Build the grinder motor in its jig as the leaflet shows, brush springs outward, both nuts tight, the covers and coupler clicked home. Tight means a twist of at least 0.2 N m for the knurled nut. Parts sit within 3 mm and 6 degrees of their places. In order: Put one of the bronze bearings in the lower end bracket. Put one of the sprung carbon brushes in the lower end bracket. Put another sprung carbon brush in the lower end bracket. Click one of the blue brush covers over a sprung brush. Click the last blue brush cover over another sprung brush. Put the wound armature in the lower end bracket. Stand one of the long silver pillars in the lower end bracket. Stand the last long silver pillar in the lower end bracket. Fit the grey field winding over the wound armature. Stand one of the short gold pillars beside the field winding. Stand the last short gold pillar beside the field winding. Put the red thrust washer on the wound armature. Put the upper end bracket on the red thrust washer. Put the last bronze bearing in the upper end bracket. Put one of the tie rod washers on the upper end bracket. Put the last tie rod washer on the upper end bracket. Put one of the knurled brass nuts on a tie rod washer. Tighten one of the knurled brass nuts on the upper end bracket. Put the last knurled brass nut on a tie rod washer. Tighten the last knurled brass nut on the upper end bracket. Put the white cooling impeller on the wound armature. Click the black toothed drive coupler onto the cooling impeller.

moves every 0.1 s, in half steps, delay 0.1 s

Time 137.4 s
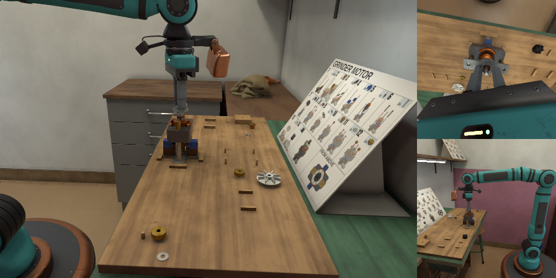C521 R485549426501600501466500594022

R498516499
hold
hold
hold
R498498499500500500510
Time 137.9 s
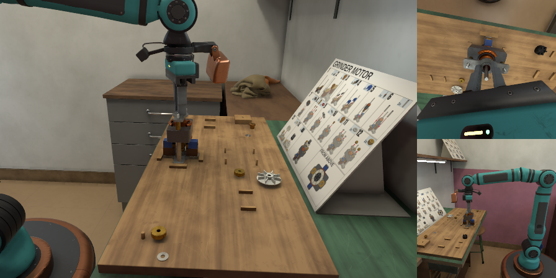C521 R485553426501600501466500594022

R498498499500500500509
hold
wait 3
R498486499
R504472501
R530466505
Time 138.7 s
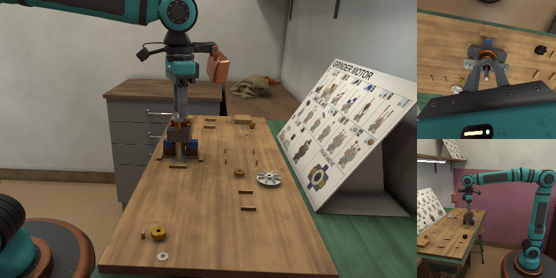C521 R485552426501600501466500594031

R564470513
R594482524500502500500
R608492536
R613502547500502500500
R611508557500502500506
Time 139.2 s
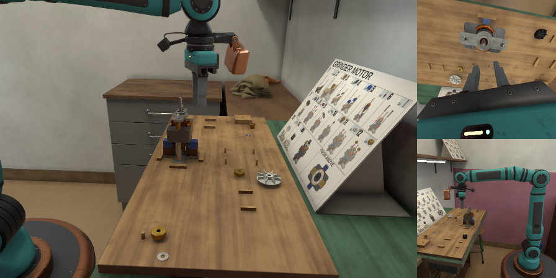C521 R499547430500600501466500594031

R604514567
R596518576
R587524583500502500500
R581528590
R573532595
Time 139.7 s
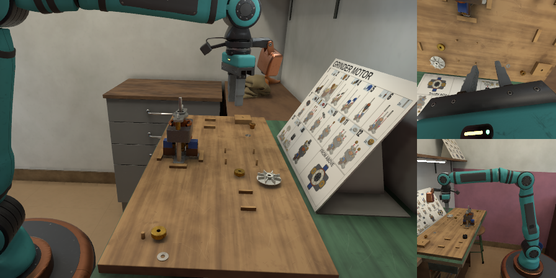C521 R523551445500600500467500595037

R563534601501502498500
R553538606
R542544607
R535550606
R524556600
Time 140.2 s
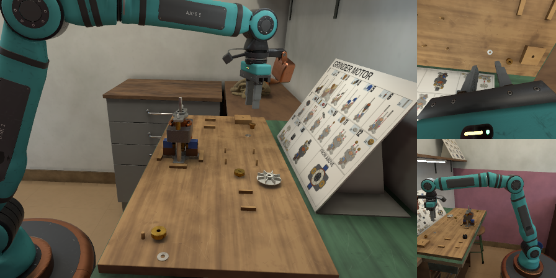C521 R537559468500600500469500595037

R515558583500502500500
R507558561
R502548534
R498532514
R497514503
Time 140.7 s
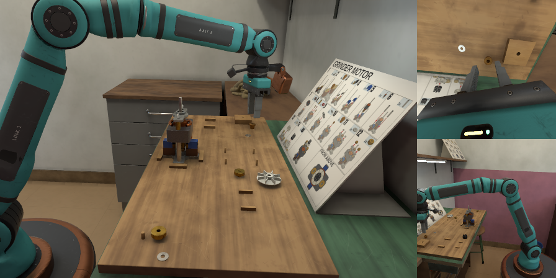C521 R541573485500600499469501595037

hold
hold
hold
R498504499
R498512499
R498520499
